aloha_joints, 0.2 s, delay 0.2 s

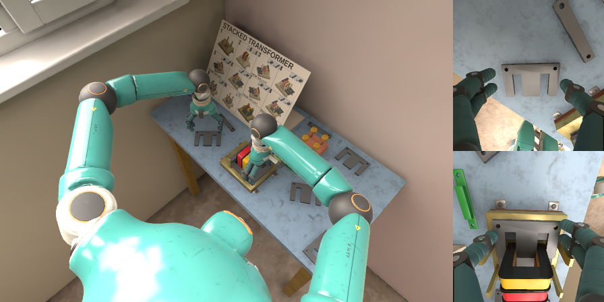R joints 79 17 -63 77 -109 96 85, 448 50 61, -2 0 -100, -98 21 2, 86, tips 0 -52 146, 12 51 147, -12 51 147. L joints 82 63 -85 81 -85 74 -33, 519 315 52, -2 1 -100, 39 -92 -2, 90, tips 0 54 146, 12 -53 147, -12 -53 147. Torso joints 485. Base. Camera 11 -130 916, 44 31 -84, 51 -86 -6
[1.432, 1.099, -1.484, 1.413, -1.492, 1.287, -0.569, 0.71, 0.000, 0.054, 0.146, 0.012, -0.053, 0.147, -0.012, -0.053, 0.147, 1.386, 0.290, -1.094, 1.351, -1.894, 1.669, 1.475, 0.68, 0.000, -0.052, 0.146, 0.012, 0.051, 0.147, -0.012, 0.051, 0.147, 0.485, 0.000, 0.000, 0.000]

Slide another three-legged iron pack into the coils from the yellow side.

[1.432, 1.099, -1.484, 1.412, -1.492, 1.287, -0.569, 0.72, 0.000, 0.054, 0.146, 0.012, -0.053, 0.147, -0.012, -0.054, 0.147, 1.381, 0.298, -1.084, 1.364, -1.896, 1.679, 1.473, 0.68, 0.000, -0.051, 0.146, 0.012, 0.051, 0.147, -0.012, 0.051, 0.147, 0.485, 0.000, 0.000, 0.000]
